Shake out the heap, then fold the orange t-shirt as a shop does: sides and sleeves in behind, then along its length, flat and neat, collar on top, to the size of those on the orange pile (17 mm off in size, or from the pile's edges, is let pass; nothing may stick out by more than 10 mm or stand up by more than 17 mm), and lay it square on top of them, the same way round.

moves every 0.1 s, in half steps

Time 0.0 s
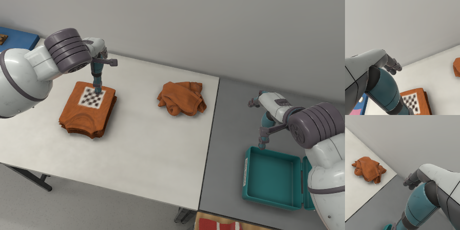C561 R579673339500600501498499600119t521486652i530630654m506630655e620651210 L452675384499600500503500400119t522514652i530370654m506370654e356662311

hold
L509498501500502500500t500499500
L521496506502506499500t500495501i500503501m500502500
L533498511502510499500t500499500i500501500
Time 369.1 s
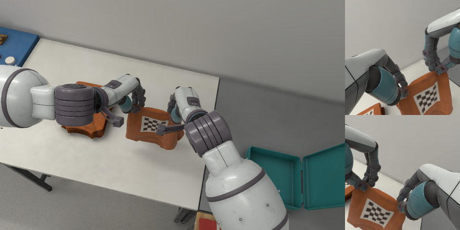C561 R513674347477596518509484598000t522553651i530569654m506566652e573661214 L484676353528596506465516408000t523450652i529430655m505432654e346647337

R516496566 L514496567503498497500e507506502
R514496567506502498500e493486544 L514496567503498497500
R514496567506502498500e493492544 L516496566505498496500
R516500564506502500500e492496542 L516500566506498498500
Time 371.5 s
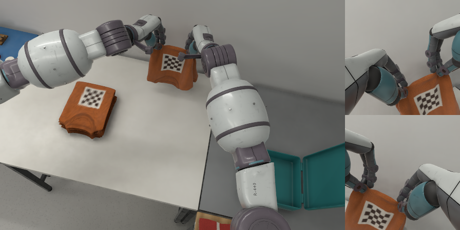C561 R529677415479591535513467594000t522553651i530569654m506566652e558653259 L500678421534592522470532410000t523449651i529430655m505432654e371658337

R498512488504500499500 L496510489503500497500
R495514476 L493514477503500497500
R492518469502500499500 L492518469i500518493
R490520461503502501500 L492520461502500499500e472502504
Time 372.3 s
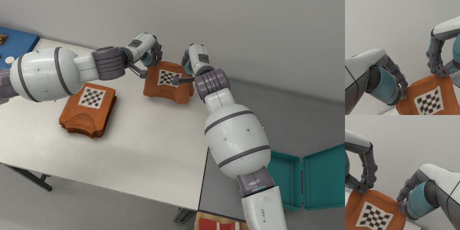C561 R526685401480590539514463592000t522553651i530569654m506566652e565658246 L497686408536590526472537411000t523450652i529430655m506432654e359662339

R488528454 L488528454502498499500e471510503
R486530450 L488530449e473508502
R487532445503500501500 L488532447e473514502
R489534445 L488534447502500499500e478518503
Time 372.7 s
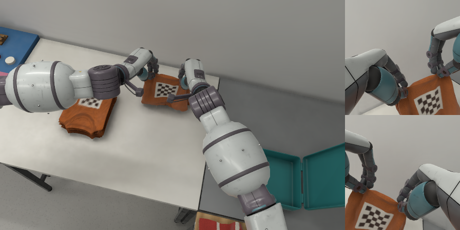C561 R524690392480589540515462591000t522553651i530569654m506566652e569662236 L495692398536589527473538412000t523450652i529430655m506432654e353664340

R488534449 L488534449e480516502
R488528455500500500500 L490528455e484512501
R491522463502500499500 L493522463501500502500e492508500
R495512478 L495512478
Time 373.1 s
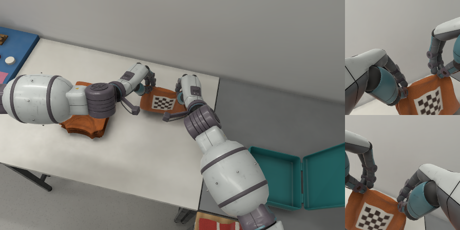C561 R521697381481589542515461591000t522553651i530569654m506566652e572665227 L492699388537589529473539412000t523450652i529430655m506432654e350667340

L498504494
hold
hold
hold
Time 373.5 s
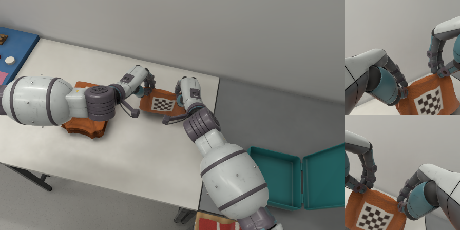C561 R521698380481589542515460591000t522553651i530569654m506566652e572666226 L492700386536589529473539412000t523450652i529430655m506432654e350668340

hold
hold
hold
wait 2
R499502496 L499502498
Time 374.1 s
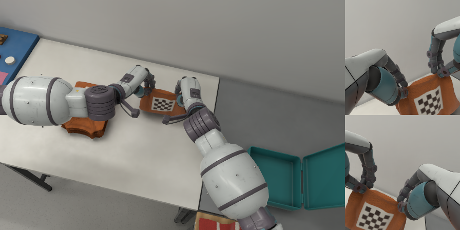C561 R521698380480589542515460591000t522553651i530569654m506566652e572666226 L492700386536589529473539412000t523450652i529430655m506432654e350668340

R495510485 L497510484
R493518471 L492518469501500497500
R491522459502500499500 L489522459e485510500
R489526451503500501500 L490526453502500499500
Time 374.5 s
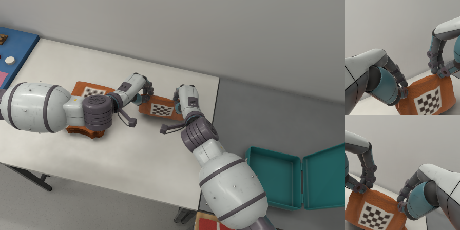C561 R520701374481588543515460590000t522553651i530569654m506566652e573668221 L491703381537588529473540412000t523450652i529430655m506432654e348670341

R488530449503500501500 L490528449
R488532449502500499500 L488532449502498499500
R488530454502500499500 L488532454e492516500
R488532455 L491534457502500499500e494514500
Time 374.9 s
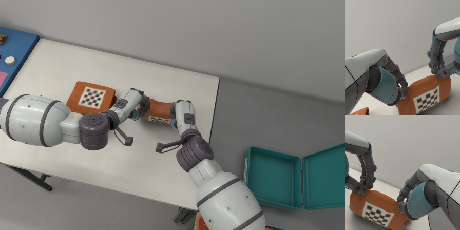C561 R517708363481587545515458589000t522553651i530569654m506566652e574672211 L488710370537587531474542413000t523450652i529430655m506432654e346674341

R489534457503500501500 L491532459502500499500e500516500
R490536461 L492534461502498499500e498520501
R493536463502500499500 L491538463503498501500
R491536463504500499500 L491538463503500501500
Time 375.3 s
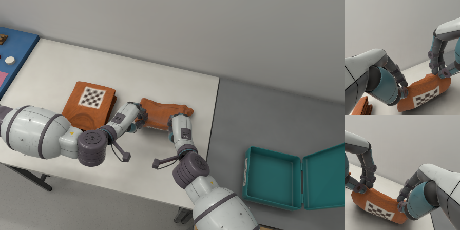C561 R515717354481586547516456588000t522553651i530569654m506566652e574675203 L486718360538586533475544414000t523450652i529430655m506432654e345678341

R491538465504502501500 L491540465504500499500
R492538469 L492538469e504524499
R494538473502500499500 L496538472502498499500e508520500
R495534476504500499500 L495534478502498499500e506520498
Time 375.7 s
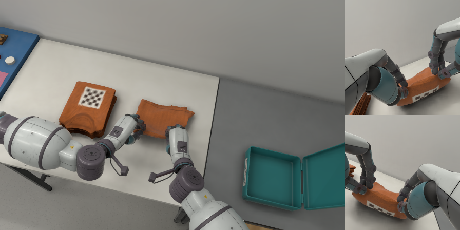C561 R513724347482585549516453587000t522553651i530569654m506566652e574677197 L484726354538585536476546415000t523450652i529430655m506432654e346684340

R497534482 L497534482502500499500e506520498
R495534485503500501500 L495532485504500499500
R496534487503500501500 L496534487
R498532488 L499530490502498499500
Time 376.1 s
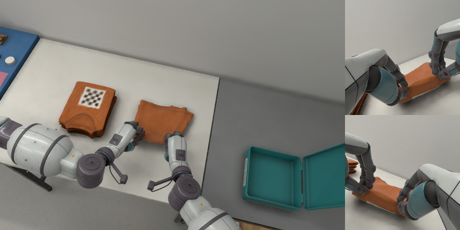C561 R512732344482584551517452586000t522553651i530569654m506566652e574679195 L484733351539584538477548416000t523450652i529430655m506432654e346689340

R499530490502500499500 L499530490
R498526492 L499528490502500499500e501516497
R498522492502502499500 L498522492e501510497
R498516494 L498516494502500499500e502508499
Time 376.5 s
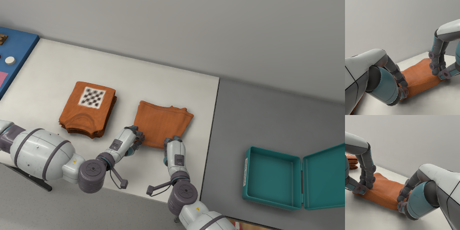C561 R512737342482583552517450585000t522553651i530569654m506566652e574679194 L483738349539584539477549416000t523450652i529430655m506432654e347693340

R499508496 L499510496
hold
R500500500
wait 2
R502500506 L502502506
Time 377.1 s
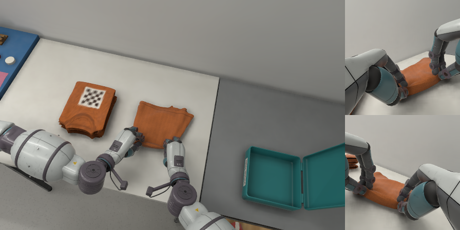C561 R512738342483583552517450585000t522553651i530569654m506566652e574680194 L483739349539583539477550416000t523450652i529430655m506432654e347694340

R503500510 L503502510
R504502513 L502502514
R503502516 L503502516
R503502518 L503502518
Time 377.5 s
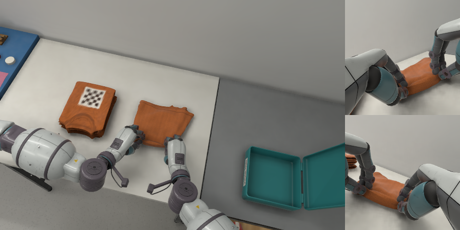C561 R513738345483583552517450585000t522553651i530569654m506566652e574679197 L484739351539583539477550416000t523450652i529430655m506432654e347694339

R504502520 L504502520e500494500
R507502521 L505502522e500494500
R507502521 L507502521e500498500
R504504520 L505504522
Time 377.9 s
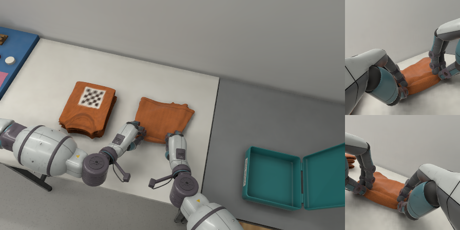C561 R514738348482583552517450585000t522553651i530569654m506566652e574678201 L485740355539583539477550416000t523450652i529430655m506432654e347693340

R504502520 L504502520
R505502517 L503502518
R503502516 L505502515
R504502513 L504502513e503496501
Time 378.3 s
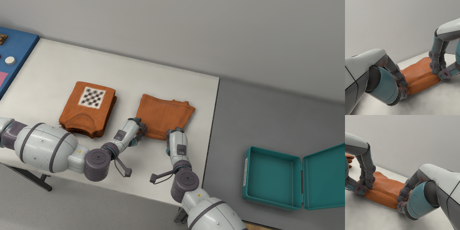C561 R514739353482583552517450585000t522553651i530569654m506566652e574678205 L486740359539583539477550416000t523450652i529430655m506432654e346694339

R503502510 L503502510e503494501
R502502506
R501500502 L501500502
hold
hold
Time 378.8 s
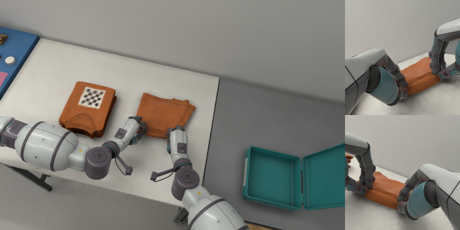C561 R515739354483583552517450585000t522553651i530569654m506566652e574678206 L486740361539583539477550416000t523450652i529430655m506432654e347693340

hold
R500500500498498501500t502518493 L500500500498500501500
R499498498496498501500t501512496i499489496m501499500 L499500498496500501500t501485495i500513495m500504498
R499498496494498500500t500498500i499499499m500505501 L499498498494502502500t499499499i501502498m500497499
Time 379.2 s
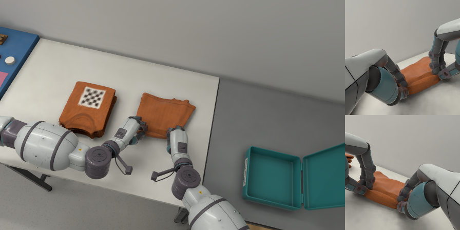C561 R515738354482584551517452586000t522553651i530569654m506566652e574678205 L486740361539584538477549416000t523450652i529430655m506432654e347693340

R499496496492498500500t500492502i500502500m500505502 L499496496492502502500t499505502i501499500m500497501
R499494498492498500500t500488502i500506501m500508502 L499494496492502502500t498510502i500495500m500493501
R499496498492498500500t500490502i500505501m500505502 L499494496491502505500i500496501m500496501
R499494498492498500500t500493501i500506501m500505501 L499494498491502505500t499508500i500494500m500495500
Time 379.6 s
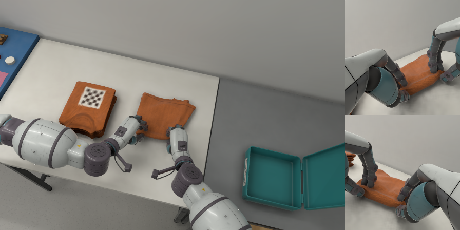C561 R515738353481587545515458589013t521541653i530574655m506574655e574677206 L486739359537587531474542413013t521459654i530426655m506425655e346691340

R499492498490498501500t500499500i500501500m500501500 L500492500492502502500t500501500i500499500m500500499
R501486502490498501500t500497500i500503500m500503500 L501486502492502502500t500502500i500497500m500497500e494480502
R501480504490498501500t500499500i500500499m500500499 L501480504491502505500t501500500i500499500m500499500e499470503
R502472506491498499500t500496500i500504500m500504500 L502470506491504505500t500504500i500495500m500495500e499468503
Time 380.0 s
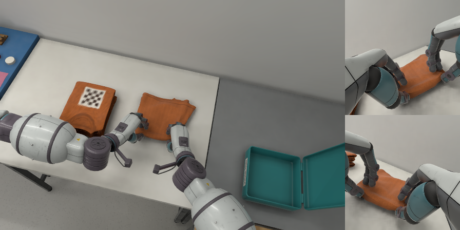C561 R515734353480590538514464592017t521539653i530576654m506576654e574675206 L486736360535590525472536411017t521461654i530423655m506423654e346687340

R502466506489498499500t500499500i500501500m500501500 L501464504490504503500t500501500i500499500m500499500e499466503
R500460506490496501500t500496500i500504500m500504500 L500460506490502503500t500503500i500497500m500496500e494468502
R500458506490496501500t500499500i500501500m500501500 L500460506491502505500t500501500i500499500m500499500e498470501
R502464506492498500500t500496500i500504500m500504500 L502464506493502504500t500504500i500496500m500496500e498472501
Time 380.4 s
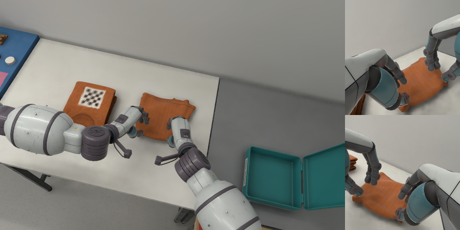C561 R515726354479593531512471595023t521536653i530580655m506580655e574672208 L486727361533593519469529409023t521464654i530420655m506420654e345680341

R501472504494500500500t500493500i500507500m500507500 L501472504494502502500t500507500i500493500m500494500e498478501
R501484502t500492500i500508500m500508500 L501484502496502501500t500508500i500492500m500492500
hold
hold
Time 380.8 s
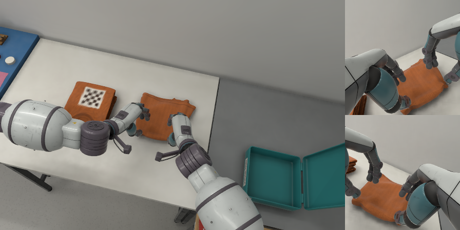C561 R515723354479593529512473595039t521529653i530588655m506588655e574671209 L486725361532593516468527409039t521471654i530412655m506412654e345677341

hold
R508502519496500499500 L503502518497498503500
R516504537491500499500t500499500i500501500m500501500 L505504536494498506500
R522506552489502497500t500498500m500502500 L506504553492498509500e513488500
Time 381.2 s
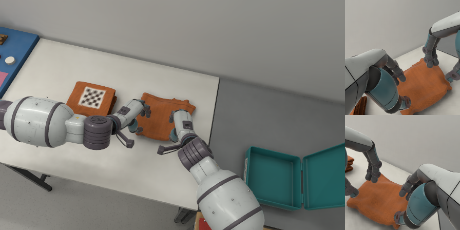C561 R517724359479595525512477597040t521528653i530588655m506588655e574669214 L487725366529595513468523408040t521472654i530412655m506411654e346676341

R525508559488504495500t500499500m500501500 L506506561490498509500t500501500e519484500
R528506564487504493500t500498500i500502500m500502500 L506504567488496510500e525486501
R532506568486504494500m500501500 L507504571488496510500e534490500
R533508572486504494500t500498500i500502500m500502500 L509504575489496512500e537488499
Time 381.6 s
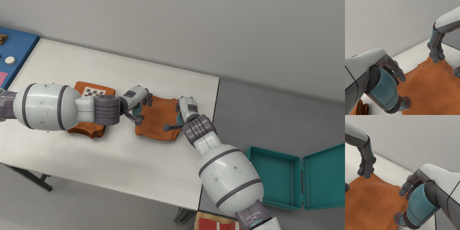C561 R523725371483597517514486598044t521526653i530590655m506590655e571663229 L488726378522597507469513406041t521472653i530412655m506411654e352673341

R531508572486504494500 L508506573489498512500i500499500e539490498
R530510570487504492500t501498500i500501500 L507508571489496512500
R529508566487504493500m500501500 L506508567490496509500
R526510557490504495500i500501500m500501500 L506510559492498509500
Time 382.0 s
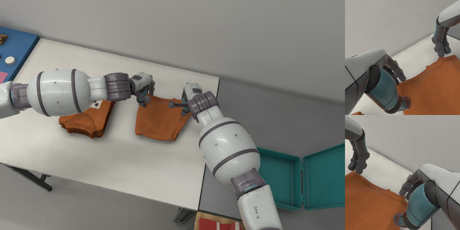C561 R530727387487599505516497599047t522524653i530591655m506592655e565658247 L489728395513599497471501404041t521473653i530411655m506411654e361673340

R521512548492502494500t500499500 L505510551494498506500
R515512535494502495500 L507508536497498505500
R512512524497502497500 L503510524499498503500e518498497
R506514513 L502514512
